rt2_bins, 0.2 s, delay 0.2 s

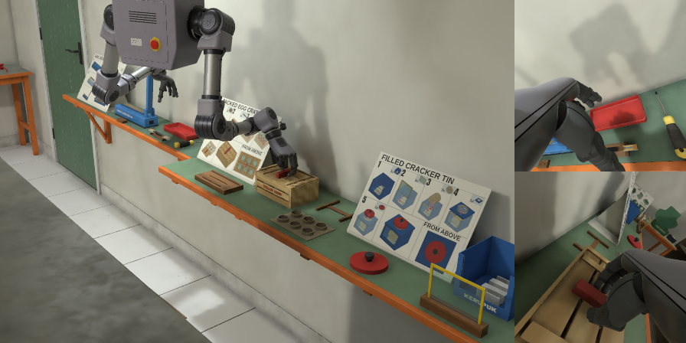R 223 -414 102, 1 -2 -100, -33 -94 2, 32, tips 15 23 124, 23 70 125, 5 71 125, -11 41 63, -27 38 57. L 487 386 229, 0 0 -100, -100 0 0, 96, tips 15 12 123, 26 -105 124, 5 -106 125, -16 -106 122, -40 -102 103. Base. Camera -1691 -1428 956, 80 48 -37, 52 -86 0

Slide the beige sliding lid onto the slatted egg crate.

0 128 128 151 128 128 128 169 128 128 128 128 128 128 128 128 128 128 128 128 128 128 128 128 128 128 128 128 128 0 128 128 128 128 128 128 128 128 128 128 128 128 128 128 128 128 128 128
